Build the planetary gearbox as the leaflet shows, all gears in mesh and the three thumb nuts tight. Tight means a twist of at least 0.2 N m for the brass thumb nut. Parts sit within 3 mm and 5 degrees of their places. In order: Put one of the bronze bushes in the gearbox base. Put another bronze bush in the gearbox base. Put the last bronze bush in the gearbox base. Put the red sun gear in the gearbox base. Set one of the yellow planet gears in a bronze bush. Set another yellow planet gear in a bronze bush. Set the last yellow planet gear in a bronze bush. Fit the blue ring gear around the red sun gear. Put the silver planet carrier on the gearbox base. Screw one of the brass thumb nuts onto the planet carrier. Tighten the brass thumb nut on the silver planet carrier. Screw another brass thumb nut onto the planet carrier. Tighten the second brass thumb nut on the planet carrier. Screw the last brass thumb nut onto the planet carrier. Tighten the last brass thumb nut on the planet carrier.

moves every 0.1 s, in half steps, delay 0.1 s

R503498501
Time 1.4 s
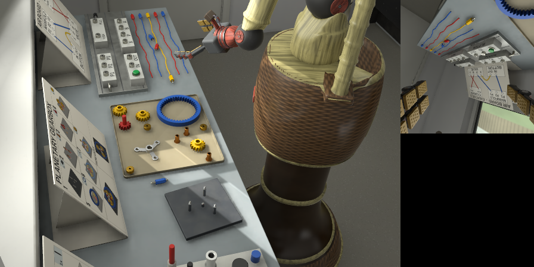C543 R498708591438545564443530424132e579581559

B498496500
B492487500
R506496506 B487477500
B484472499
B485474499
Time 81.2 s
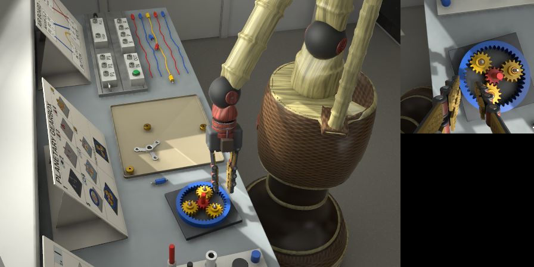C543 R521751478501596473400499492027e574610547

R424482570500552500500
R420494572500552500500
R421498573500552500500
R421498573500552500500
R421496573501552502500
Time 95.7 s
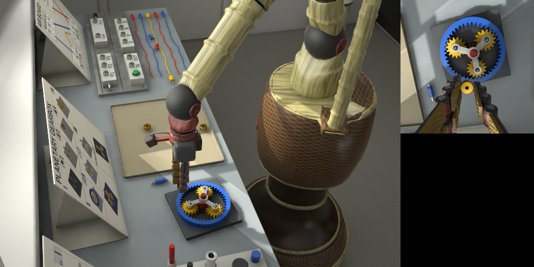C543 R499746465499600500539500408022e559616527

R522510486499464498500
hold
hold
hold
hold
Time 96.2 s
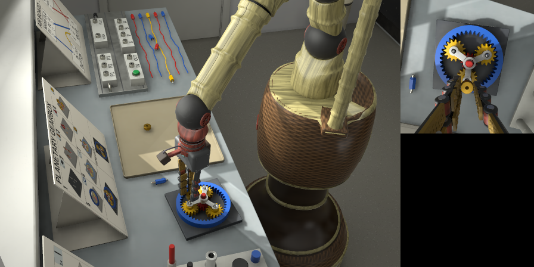C543 R501747463500600499553500415022e560617526

hold
R503506501
R504514503
R504514503
R504510503
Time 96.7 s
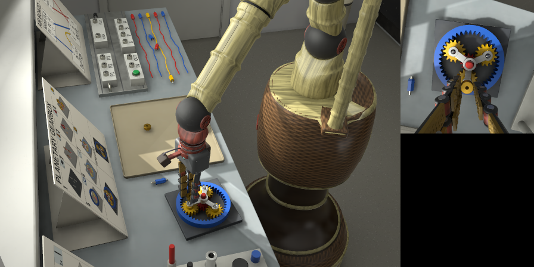C543 R501751463500600500553500415022e559618525

R504506503
R504504503
R503502501
R503502501
R504502503
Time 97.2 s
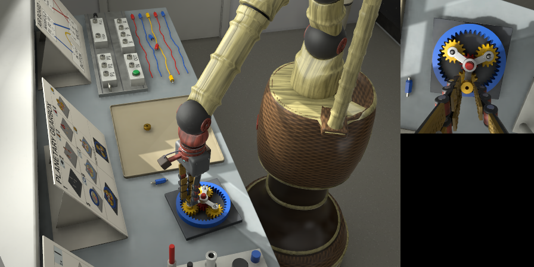C543 R501752463499600499553500415022e559619525

R504500503
hold
hold
R504498503500548500500
R504498503500598500500
R504498503501620497500
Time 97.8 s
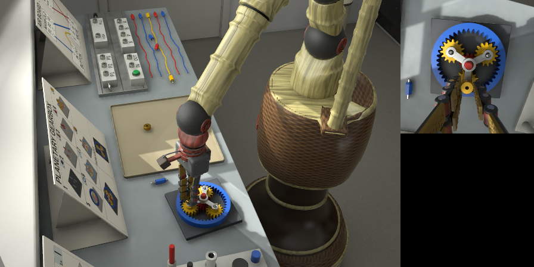C543 R501752463499600499532500405022e559619525

R504498503501620497500
R505498504500620500500
R505498504500620500500
R505498504499622498500
R505498504499622498500
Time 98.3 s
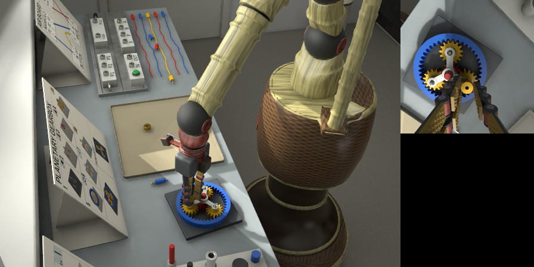C543 R501752463499600500429499429022e559619525

R505498504499620498500
R505498504501620497500
R505498504501620497500
R506498503499620498500
R506498503499622498500
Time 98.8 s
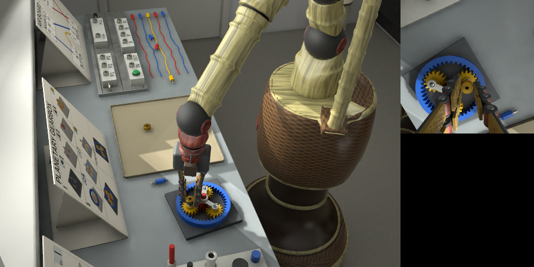C543 R501752463499600500405499532022e559619525

R506498503499622498500
R506498503499620498500
R506498503498620496500
R506498503498620496500
R506498503499620498500
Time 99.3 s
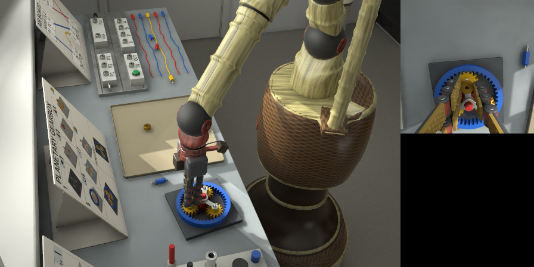C543 R501752463499600500487500599022e558619524

R505498502499620498500
R505498502499622498500
R505498502497622499500
R505498502497620499500
R505498502499620498500
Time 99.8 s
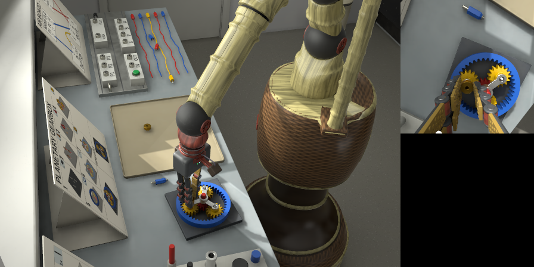C543 R501753463500600500589501546022e558619524

R505498502500620500500
R505498502500620500500
R504498503500612500510
R504498503500572500507
R504498503500528500500
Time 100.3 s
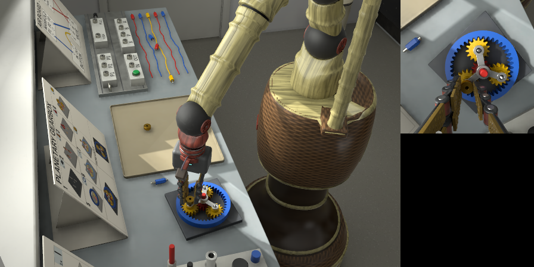C543 R501753463499600500590501457022e558619524

hold
hold
hold
hold
hold
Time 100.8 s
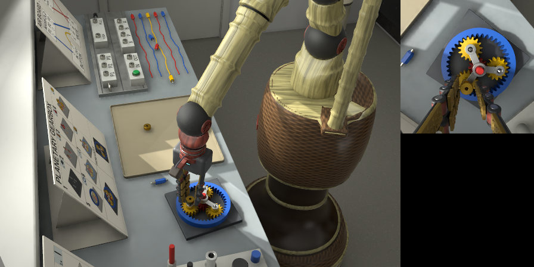C543 R501753463499600500588501452029e558619524

R503488501500450500500
R503482501500400500500
R501480502498382501500
R502486504500380500500
R501490502500380500500
